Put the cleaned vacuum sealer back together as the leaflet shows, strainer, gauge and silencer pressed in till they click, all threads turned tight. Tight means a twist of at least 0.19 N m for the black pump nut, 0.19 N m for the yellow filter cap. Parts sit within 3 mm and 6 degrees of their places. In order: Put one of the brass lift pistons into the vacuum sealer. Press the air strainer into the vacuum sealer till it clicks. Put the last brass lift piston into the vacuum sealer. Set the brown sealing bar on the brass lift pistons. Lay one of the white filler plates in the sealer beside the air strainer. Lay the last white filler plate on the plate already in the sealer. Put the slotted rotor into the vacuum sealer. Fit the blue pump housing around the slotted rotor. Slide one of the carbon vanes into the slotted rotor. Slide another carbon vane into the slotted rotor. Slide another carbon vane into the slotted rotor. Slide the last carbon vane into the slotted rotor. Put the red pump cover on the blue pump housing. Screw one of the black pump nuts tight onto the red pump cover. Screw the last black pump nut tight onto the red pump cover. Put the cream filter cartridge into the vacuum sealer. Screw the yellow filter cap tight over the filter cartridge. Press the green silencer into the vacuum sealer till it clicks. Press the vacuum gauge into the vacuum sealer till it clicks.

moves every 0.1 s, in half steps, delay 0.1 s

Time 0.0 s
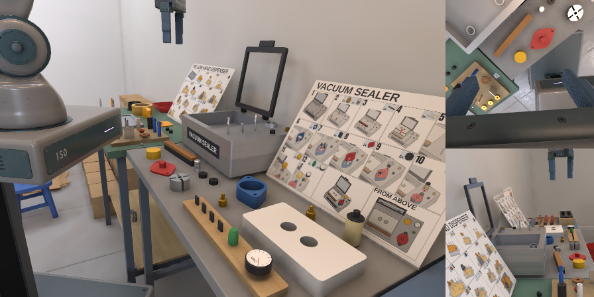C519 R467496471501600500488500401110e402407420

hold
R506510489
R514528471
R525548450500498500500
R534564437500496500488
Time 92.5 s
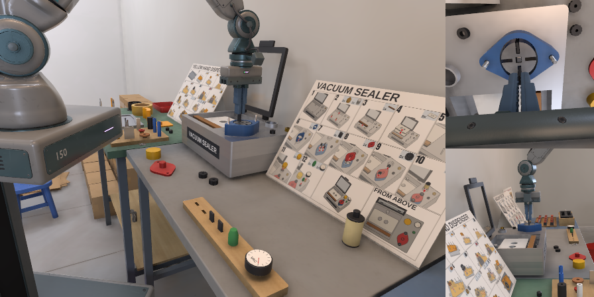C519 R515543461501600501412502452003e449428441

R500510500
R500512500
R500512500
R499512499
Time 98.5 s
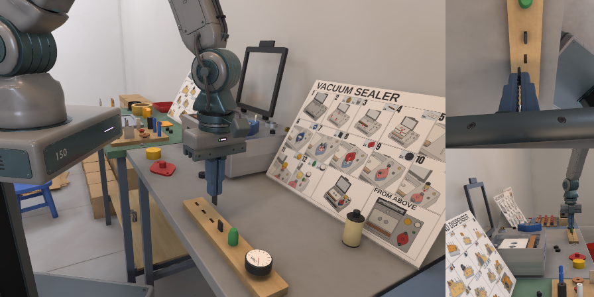C519 R500565384501600500417501444003e457431400

R531438609500438500500
R533444611501436501500
R534450612501436501500
R533456613501436499500
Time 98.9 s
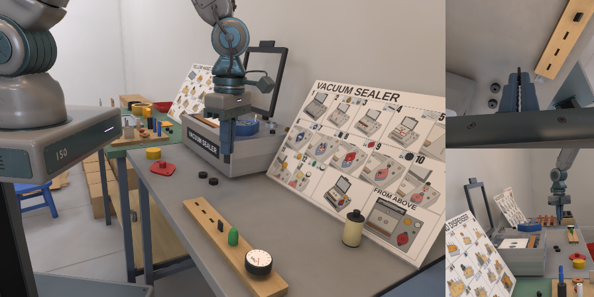C519 R506551406500600499449500414003e451425411

R533460613501434499500
R533464611500434500500
R534470612501436501500
R533474611501438501500
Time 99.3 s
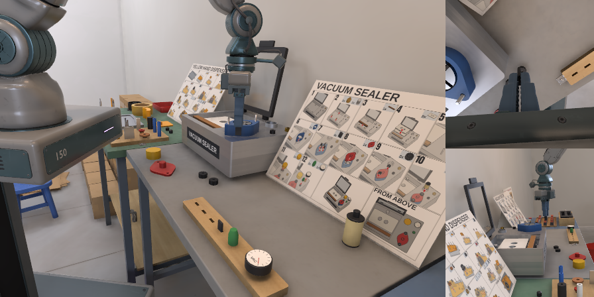C519 R513543430500600499495499400003e450424417

R529482601501442499500
R525494588501450499500
R519504569501462499500
R515510549500472500500
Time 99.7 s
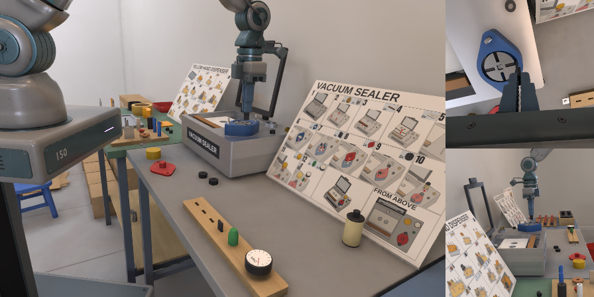C519 R520539451500600500536500407003e455428423

R507508526500484500500
hold
hold
hold
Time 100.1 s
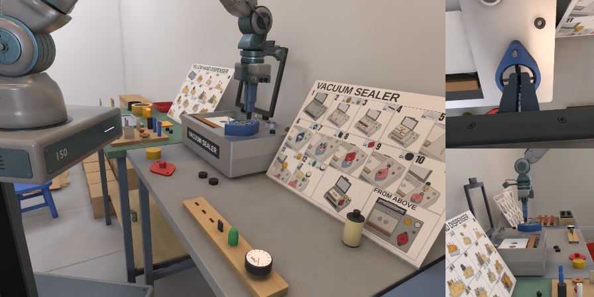C519 R522540458500600500548500413003e458431426

R500502500
R499504501
R498508504
R497510506
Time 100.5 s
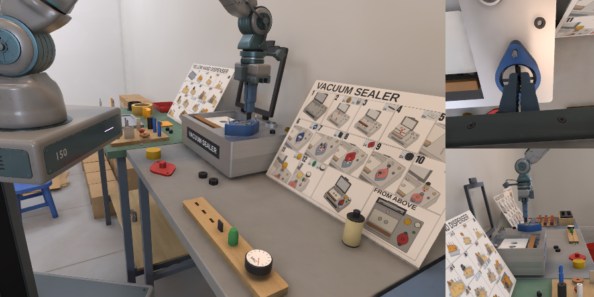C519 R522541458500600500548500412003e458431426

R498510504
R499510501499500499500
R500510500
R500510500
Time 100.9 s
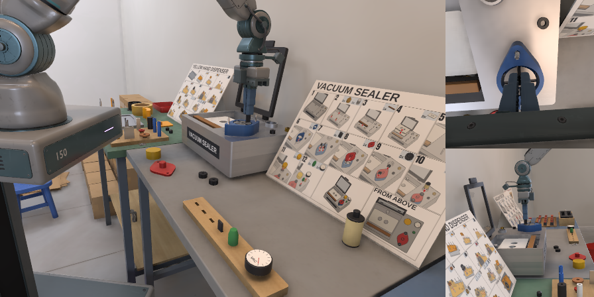C519 R521543459501600500548499412003e458432427

R500512500
R500512500
R499512499
R499512499
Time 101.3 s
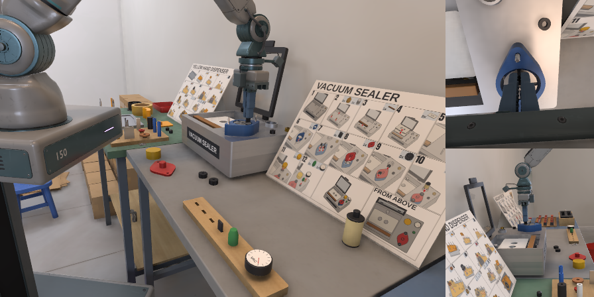C519 R521545459501600499548499412003e459433427

R500512500
R500512500
R500508500
hold
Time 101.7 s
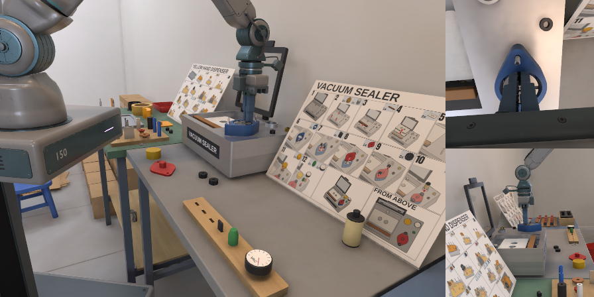C519 R521548459501600499548499412003e460434428

hold
R500500500500500500511
hold
hold
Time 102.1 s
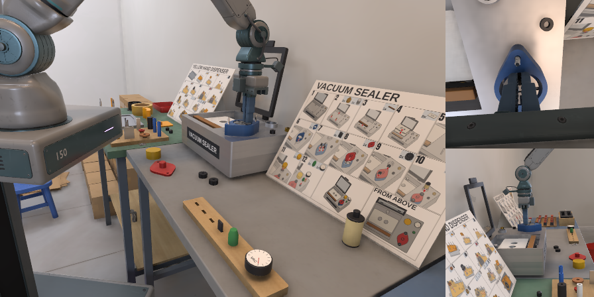C519 R521548459501600499548499412014e461434428

hold
hold
hold
R500496500
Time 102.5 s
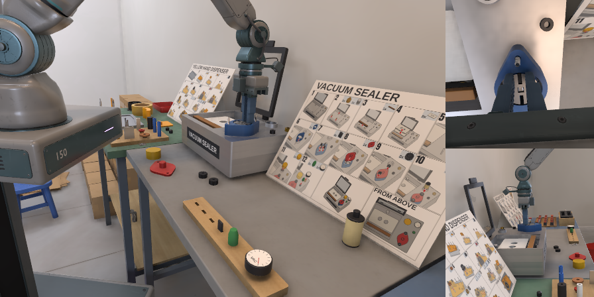C519 R521548459501600499548499412014e461434428

R499490496500504500500
R494480470500516500500
R487476441500530500500e479474468
R483486413500544500500e477474459
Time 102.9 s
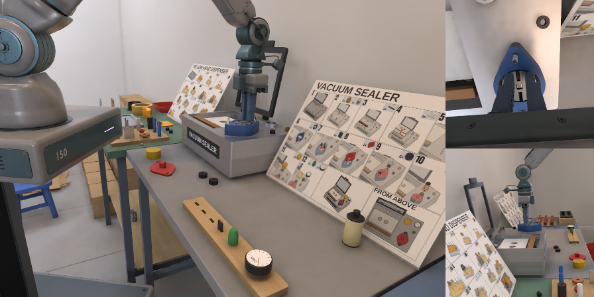C519 R521546457501600499544499410014e459432427

R478504396501552501500e479478462
R477516388501556501500e483484467
R477522388500556500503e489488467
R476528390499556501500
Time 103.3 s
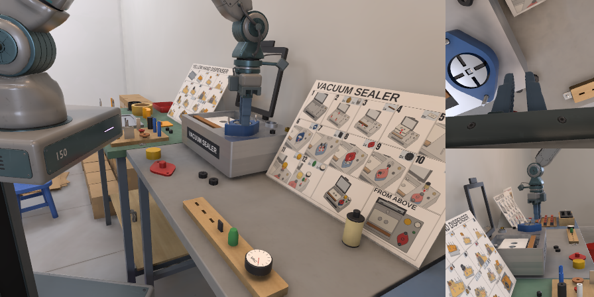C519 R517546436500600500509500400014e455427419

R476530390499556501500
R479534390500556500500
R480536391500556500500
R478538393500556500500
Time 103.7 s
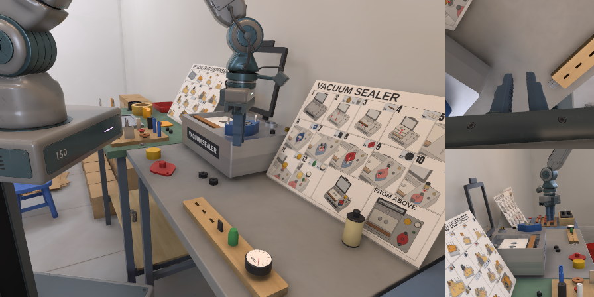C519 R512552413500600500469500405017e454427411

R477540394500554500500
R477542394497554500500
R480546397497552500500
R482546408500546500500
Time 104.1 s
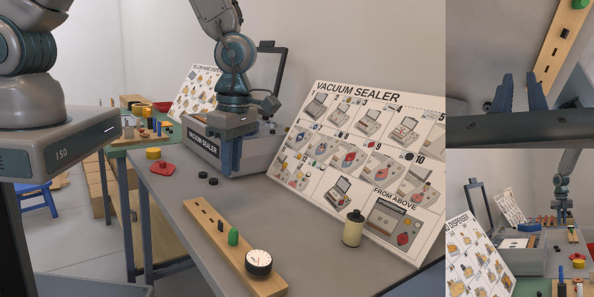C519 R507561390500600500433500425017e458431403

R483542421500540500500
R487536441500530500500
R492530461500520500500
R495518480499510499500
